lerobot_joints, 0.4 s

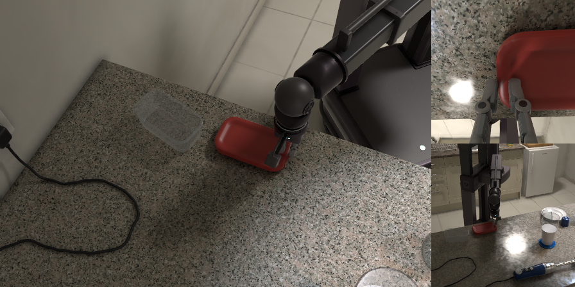R joints 67 150 138 0 -90 -22, 348 -707 35, 0 1 -100, -71 -71 -1, 11. Torso joints 610. Camera 821 -1006 983, -50 14 -86, 35 93 -5
{"j1.pos": 67.3, "j2.pos": 150.5, "j3.pos": 138.1, "j4.pos": 0.4, "j5.pos": -90.3, "j6.pos": -22.4, "grip.pos": 16, "t1.pos": 610.0}

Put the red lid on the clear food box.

{"j1.pos": 67.2, "j2.pos": 150.2, "j3.pos": 137.9, "j4.pos": 0.4, "j5.pos": -90.3, "j6.pos": -22.3, "grip.pos": 10, "t1.pos": 641.6}
